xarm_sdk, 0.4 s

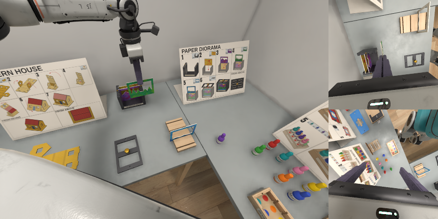R 317 -397 396, 0 0 -100, 0 100 0, 128. L 539 267 198, 0 -2 -100, -81 -59 1, 2. Base. Head 18 49. Camera 144 24 527, 62 20 -76, 31 -95 0
right.set_servo_cartesian([316.9, -397.0, 395.8, 180.0, 0.1, 180.0])
right.set_gripper_position(850)
left.set_servo_cartesian([539.5, 267.0, 198.3, 179.4, -0.7, -54.1])
left.set_gripper_position(11)
base.move(0.0, 0.0, 0.0)
head.move(17.9, 49.3)

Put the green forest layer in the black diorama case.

right.set_servo_cartesian([316.9, -397.1, 395.7, 180.0, 0.0, 180.0])
left.set_servo_cartesian([566.9, 347.5, 196.3, 179.7, -0.5, -54.1])
left.set_gripper_position(3)
